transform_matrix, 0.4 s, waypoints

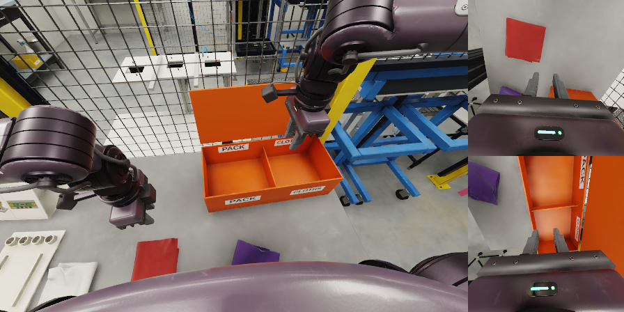R 423 -189 291, 7 0 -100, 100 4 7, 30. L 303 192 185, -1 0 -100, 99 14 -1, 28. Base. Head -6 53. Camera 133 -9 626, 60 -6 -80, -10 -100 0
right matrix: -0.039 0.997 0.065 0.423 0.999 0.039 0.004 -0.189 0.002 0.066 -0.998 0.291; gripper: 0.030
left matrix: -0.141 0.990 -0.012 0.303 0.990 0.141 0.001 0.192 0.003 -0.011 -1.000 0.185; gripper: 0.028
base: 0.000 0.000 0.000
head: -0.099 0.919

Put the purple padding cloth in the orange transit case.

right matrix: -0.039 0.997 0.069 0.419 0.999 0.039 0.004 -0.189 0.001 0.069 -0.998 0.292
left matrix: -0.141 0.990 -0.009 0.300 0.990 0.141 0.000 0.193 0.001 -0.009 -1.000 0.186
base: -0.038 0.034 -0.147
